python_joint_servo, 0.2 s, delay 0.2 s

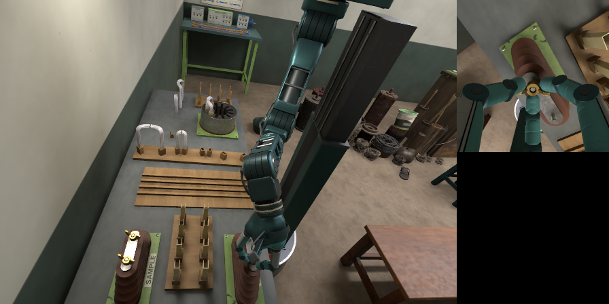R joints -74 39 68 34 -74 125, 173 571 149, 1 14 -99, 61 -78 -11, 19, tips 0 -19 152, 17 10 153, -13 7 154. Torso joints 760. Base. Camera 299 848 699, -2 -77 -64, -98 -10 16
arm.servo_j([-1.299, 0.674, 1.183, 0.594, -1.300, 2.180])
arm.gripper.move(0.019)
arm.move_thumb(0.000, -0.019, 0.152)
arm.move_index(0.017, 0.010, 0.153)
arm.move_middle(-0.013, 0.007, 0.154)
torso.move(0.760)
base.move(0.000, 0.000, 0.000)

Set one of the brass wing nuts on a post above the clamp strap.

arm.servo_j([-1.299, 0.671, 1.187, 0.594, -1.302, 2.181])
arm.gripper.move(0.030)
arm.move_thumb(0.000, -0.027, 0.151)
arm.move_index(0.023, 0.014, 0.153)
arm.move_middle(-0.016, 0.009, 0.154)
